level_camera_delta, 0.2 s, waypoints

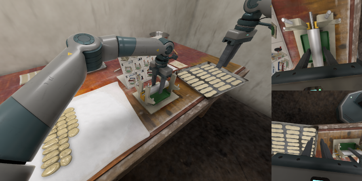R 453 281 508, 0 100 0, -92 0 -39, 30. L 132 446 508, 0 100 0, 56 0 -83, 53. Base. Head 0 42. Camera 516, 0 67 74, 100 0 0

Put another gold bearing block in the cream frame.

R500500500 L499485500500500500500 B500500500 E499500
